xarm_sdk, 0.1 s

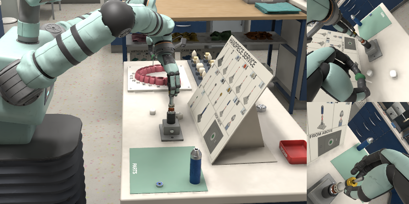R 497 -82 148, 0 0 -100, 17 -99 0, 22, tips 13 22 104, 20 57 105, 5 56 105. L 455 130 184, 0 0 -100, -34 94 0, 3, tips 15 -27 90, 16 -48 92, 5 -38 54. Base. Camera 367 -1280 642, 6 91 -40, 100 -6 0
right.set_servo_cartesian([497.3, -82.1, 148.3, -179.8, -0.2, 9.9])
right.set_gripper_position(234)
right.move_thumb(13.0, 21.7, 104.3)
right.move_index(20.0, 56.7, 105.0)
right.move_middle(4.8, 56.4, 105.0)
left.set_servo_cartesian([455.2, 130.3, 184.4, -179.8, 0.1, -160.0])
left.set_gripper_position(35)
left.move_thumb(15.3, -27.0, 90.0)
left.move_index(15.7, -48.1, 91.6)
left.move_middle(5.4, -37.8, 54.1)
base.move(0.0, 0.0, 0.0)

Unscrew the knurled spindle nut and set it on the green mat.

right.set_servo_cartesian([497.1, -82.3, 148.0, -179.8, -0.1, -18.1])
right.set_gripper_position(232)
right.move_thumb(13.0, 21.5, 104.4)
right.move_index(20.0, 56.4, 104.8)
left.set_servo_cartesian([455.3, 130.1, 184.5, -179.8, 0.1, -160.0])
left.set_gripper_position(0)
left.move_thumb(15.7, -30.8, 88.3)
left.move_index(16.0, -43.7, 89.2)
left.move_middle(5.4, -37.3, 54.4)
